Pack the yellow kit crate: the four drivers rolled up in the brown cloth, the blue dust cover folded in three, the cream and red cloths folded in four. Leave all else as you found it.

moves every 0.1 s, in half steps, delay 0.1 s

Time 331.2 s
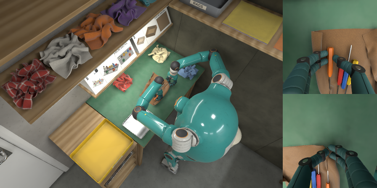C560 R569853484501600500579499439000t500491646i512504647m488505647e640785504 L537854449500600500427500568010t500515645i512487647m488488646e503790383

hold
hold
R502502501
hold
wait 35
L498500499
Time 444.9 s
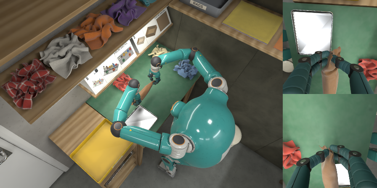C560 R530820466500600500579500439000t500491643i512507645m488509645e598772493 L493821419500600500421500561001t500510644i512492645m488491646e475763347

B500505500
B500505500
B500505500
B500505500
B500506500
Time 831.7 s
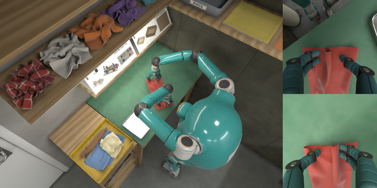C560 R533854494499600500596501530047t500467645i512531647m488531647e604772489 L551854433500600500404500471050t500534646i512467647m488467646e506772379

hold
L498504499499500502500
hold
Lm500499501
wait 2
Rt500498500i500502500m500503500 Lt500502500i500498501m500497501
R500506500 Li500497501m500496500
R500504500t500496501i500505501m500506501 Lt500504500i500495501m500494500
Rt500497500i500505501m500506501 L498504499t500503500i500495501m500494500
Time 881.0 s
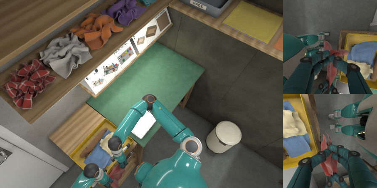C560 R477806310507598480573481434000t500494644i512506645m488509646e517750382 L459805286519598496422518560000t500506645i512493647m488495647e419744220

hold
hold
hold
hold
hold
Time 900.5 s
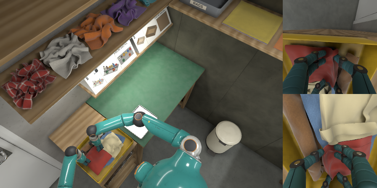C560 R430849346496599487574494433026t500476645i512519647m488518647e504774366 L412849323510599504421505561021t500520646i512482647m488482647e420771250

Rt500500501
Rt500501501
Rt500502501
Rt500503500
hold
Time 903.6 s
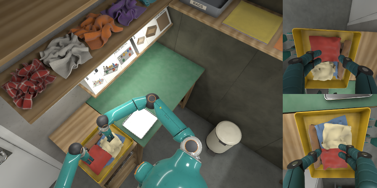C560 R449821356494600498579504439043t500469646i512530647m488529647e520754386 L421821321501600507421496561043t500531646i512471647m488470647e418754243

R507530473t500502500 L522512484501502496500
R507534470498500499500i500498500m500499500 L524514483504502495500t500496499i500504499m500504499e497500480
R505534472i500499500 L524512483504500495500t500499500i500501500m500501500
R507536473500500497500i500498500m500498500 L524512483502500494500t500496499i500504499m500504499
R506538475t500502500i500499500m500499500 L526514484502500494500t500499500i500501500m500501500
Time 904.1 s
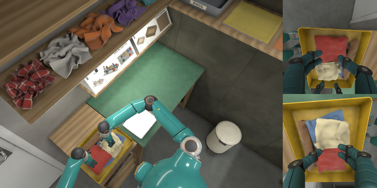C560 R450829349495600497579502439040t500471646i512529647m488528647e518758385 L427824317504600509421498561038t500528645i512473646m488473646e418754238

R507540480497500498500t500505499i500496499m500496499 L527518483504500495500t500495499i500504499m500504499
R507542483t500502500i500497500m500498500 L529518484504500495500t500499500i500501500m500501500
R507542487i500498500 L529520487t500497500i500503500m500503500
R504542491m500499500 L530522489t500502501i500499501m500499501
R502534494 L525520493t500501501m500500501
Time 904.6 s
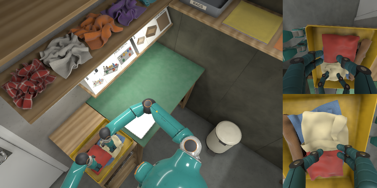C560 R452840344497600496579500439035t500474646i512525647m488526647e516765383 L435828312508599511421500561032t500525645i512476646m488475646e417757234

R502526497 L517516497
R501514498 L510508500
R500504500
hold
hold
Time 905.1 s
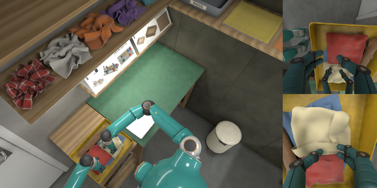C560 R453846343497600496579500439035t500474646i512525647m488525647e516768382 L439832311509599511421500561034t500526646i512475647m488475647e417759234

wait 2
R499504502501500498500
R499510502500500497500
R499512502500500497500
R499512502500500497500
R500512500500500497500
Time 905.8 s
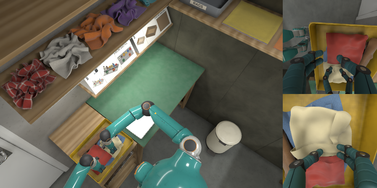C560 R452848343498600496579499439035t500474646i512525647m488525647e515769381 L439832311509599511421500561034t500526646i512475647m488475647e417759234

R500512500500500497500
R499510502500500497500
hold
hold
hold
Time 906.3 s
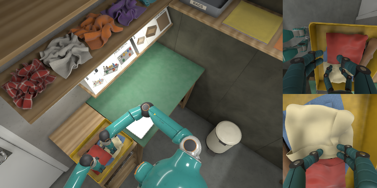C560 R452850343501600495579497439035t500474646i512525647m488525647e514771380 L439832312509599511421500561034t500526646i512475647m488475647e417759234

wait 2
R500502500
R500504500
R500506500
hold
R500504500
R500506500
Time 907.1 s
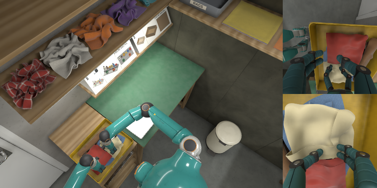C560 R452851343500600495579497439035t500474646i512525647m488525647e514771380 L439832311509599511421500561034t500526646i512475647m488475647e417759234

R500506500
R500506500
R500506500t500500499
Rt500502500i500499500m500499500
R501504498t500503499i500498499m500498499
R502504497t500507499i500494499m500495499
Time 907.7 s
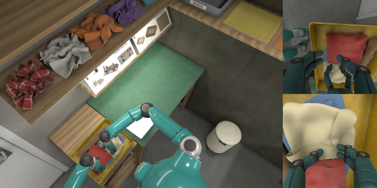C560 R452852343500600495579497439034t500475645i512525647m488525647e514772380 L439832311509599511421500561034t500526646i512475647m488475647e417759234

R504504498t500511497i500492498m500492498
R505504496i500492498
Rt500509498i500493499m500493499
R504502498i500493499m500495499
R504504498t500505499m500496499
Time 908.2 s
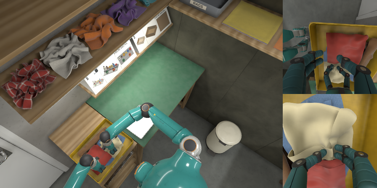C560 R453852343500600495579497439017t500484643i512519645m488517645e514772380 L439832311509599511421500561034t500526646i512475647m488475647e417759234

R505504496t500505499i500494499m500496500
R505504496t500505499i500495499
R504504498i500495499m500497500
R504504498t500504499i500495499m500497499
R504504498t500504499m500496499
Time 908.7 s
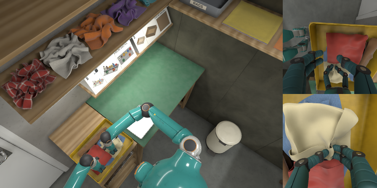C560 R454852342500600495579497439007t500490642i512514645m488513644e515772380 L439832311509599511421500561034t500526646i512475647m488475647e417759234

R504504498
Ri500496499m500497500
Rt500504499
hold
Ri500496500
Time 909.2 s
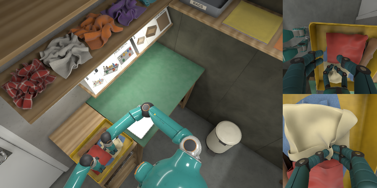C560 R454852342500600495579497439004t500490643i512512644m488511644e515772381 L439832311509599511421500561034t500526646i512475647m488475647e417759234

Rt500505498i500495499m500497499
hold
R500502500t500505499i500496499
R500498500t500504499m500498500
R500494500
R502492501
R500494500m500497500
R500496500
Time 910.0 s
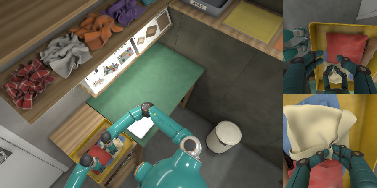C560 R454851342500600495579497439003t500491643i512511645m488510645e515771381 L439832312509599511421500561034t500526646i512475647m488475647e417759234

Rt500503499m500498499
Rt500504499m500498499
Ri500496499
hold
Rm500497499
Rt500505498
hold
hold
Rt500506497i500494498m500496498
Rt500512495i500490497m500491497
Rt500512494i500489496
Rt500513494m500491497
Ri500489496m500491496
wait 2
R500496500m500491496
R499490502
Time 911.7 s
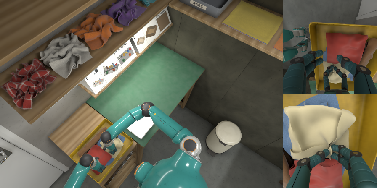C560 R454851342500600495579497439001t500491644i512510646m488508645e515771381 L439832311509599511421500561034t500526646i512475647m488475647e417759234

R500484503499500502500
R504480505499500504500
R504480508
R504480508499498504500
R504480508
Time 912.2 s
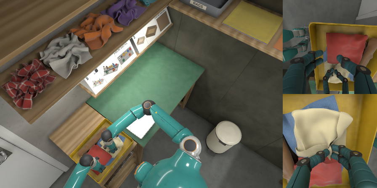C560 R455846343498600495579498439001t500491644i512510646m488508645e517768383 L439832312509599511421500561034t500526646i512475647m488475647e417759234

R505480511498500503500
R505482514
R508484513496500502500
R508486516496500502500
R507488517498500503500
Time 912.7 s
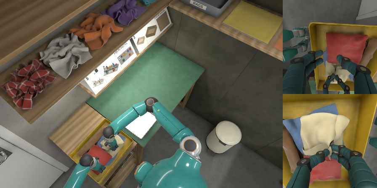C560 R456841346495600493579499439001t500491644i512510646m488508645e521765387 L439832311509599511421500561034t500526646i512475647m488475647e417759234

R507488517498500503500
R509488519496500502500
R509490519
R509492519497500500500
R507492515
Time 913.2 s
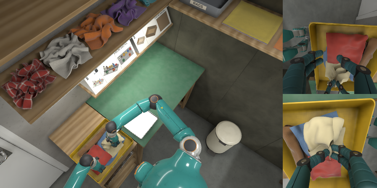C560 R458838351493599490579500439001t500491644i512510646m488508645e526764390 L439832312509599511421500561034t500526646i512475647m488475647e417759234

R505494511499500502500
hold
hold
hold
R500500500
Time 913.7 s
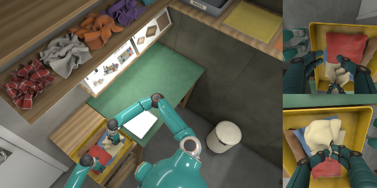C560 R460837353492599489579500439001t500491644i512510646m488508645e529763392 L439832311509599511421500561034t500526646i512475647m488475647e417759234

hold
hold
R497500508499500502500 L504502505
R496498516498500503500 L506504512
R495498524495502504500 L510506520
R495496528494502505500 L514508525499502502500
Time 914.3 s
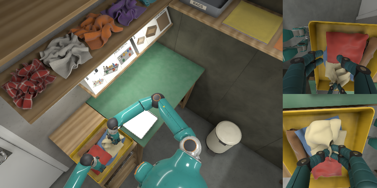C560 R459837354491599488580500439001t500491644i512510646m488508645e530764393 L440832313509599511421500561034t500526646i512475647m488475647e417759235

R496498526494500505500 L516512529
R495500524495500504500 L515512531499500502500
R498500520 L516512529
R498498516499500502500 L516512529
R499500512 L516512529
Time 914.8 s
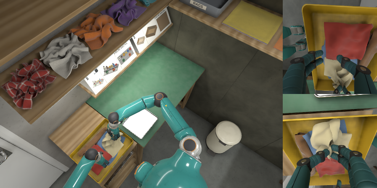C560 R458836361488598484579500439001t500491644i512510646m488508645e534765395 L444835320508599510421500562034t500526646i512475647m488475647e418762245

R499500512 L516512529
R499500512 L516514529
R500500510 L516514529
R500502510 L516514529
R500500510 L515516528
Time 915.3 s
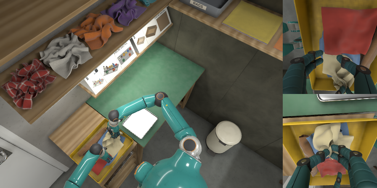C560 R458836364487598484579500439001t500491644i512510646m488508645e535765395 L448839328508599510421500562034t500526646i512475647m488475647e421765253

R500500507 L513518527
R499500504 L514520525500500500500
L514522525
R500500503 L512522524
L510520517
